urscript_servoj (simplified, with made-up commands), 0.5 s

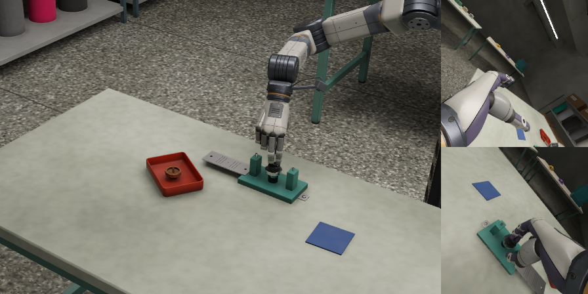R joints -37 53 41 111 65 -61 -4, 386 -534 82, 0 0 -100, 100 -1 0, 30, tips 15 24 125, 24 69 126, 7 69 126, -10 41 65, -22 39 59. L joints 31 17 -9 89 93 -53 30, 633 84 285, -8 -100 0, -99 8 -7, 96, tips 15 12 123, 21 -106 124, 4 -106 125, -13 -107 122, -28 -104 102. Torso joints 722. Base. Camera 1983 -362 1082, -84 -17 -52, -22 97 4
right: servoj([-0.6505, 0.9324, 0.7195, 1.9384, 1.1425, -1.0634, -0.0772])
right: rq_move(176)
right: set_thumb([0.015, 0.024, 0.125])
right: set_index([0.024, 0.069, 0.126])
right: set_middle([0.007, 0.069, 0.126])
right: set_ring([-0.010, 0.041, 0.065])
right: set_little([-0.022, 0.039, 0.059])
left: servoj([0.5431, 0.3039, -0.1525, 1.5475, 1.6151, -0.9216, 0.5161])
left: rq_move(0)
left: set_thumb([0.015, 0.012, 0.123])
left: set_index([0.021, -0.106, 0.124])
left: set_middle([0.004, -0.106, 0.125])
left: set_ring([-0.013, -0.107, 0.122])
left: set_little([-0.028, -0.104, 0.102])
set_torso([0.722])
set_base([0.000, 0.000, 0.0000])

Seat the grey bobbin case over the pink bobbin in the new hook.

right: servoj([-0.6473, 0.9152, 0.6847, 1.9107, 1.1330, -1.0289, -0.1034])
right: rq_move(174)
right: set_middle([0.006, 0.070, 0.125])
right: set_ring([-0.010, 0.040, 0.065])
right: set_little([-0.021, 0.039, 0.060])
left: servoj([0.5476, 0.3008, -0.1574, 1.5424, 1.6102, -0.9195, 0.5171])
